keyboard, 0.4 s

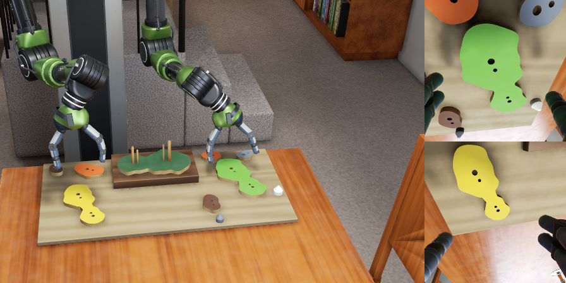R -316 929 1354, 18 94 -30, 98 -13 18, 101, tips 0 -60 145, 12 59 146, -12 59 146. L 101 1008 1529, 19 95 -27, 98 -15 15, 121, tips 0 70 146, 12 -69 147, -12 -69 147. Camera 1096, 2 54 84, 100 -4 0

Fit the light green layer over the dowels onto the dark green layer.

L> d4 f25 s8 i10 j6 x1
